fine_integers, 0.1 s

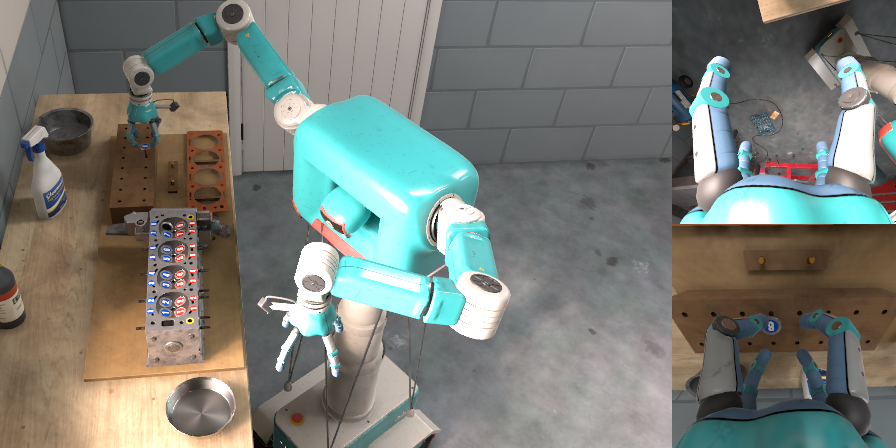R 272 -661 154, 2 0 -100, 98 20 2, 49, tips 0 -31 123, 31 0 123, 0 31 123, -31 0 123. L 460 278 311, 0 0 -100, 0 -100 0, 126, tips 0 73 123, 73 0 123, 0 -73 123, -73 0 123. Base. Camera 1070 910 1441, -52 -52 -68, -75 66 8
27186,-66061,15374,19727,24230,272,4880,0,-3103,12315,3100,0,12321,0,3117,12297,-3115,0,12329,45957,27756,31138,31404,17,-19,12610,0,7273,12312,7279,0,12308,0,-7278,12309,-7281,0,12308,0,0,0

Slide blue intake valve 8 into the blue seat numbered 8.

26558,-67641,13352,19776,24291,110,4860,0,-3085,12343,3111,0,12316,0,3196,12369,-3069,0,12321,45967,27750,31124,31408,16,-18,12610,0,7273,12311,7279,0,12308,0,-7278,12309,-7281,0,12307,15,-3,3
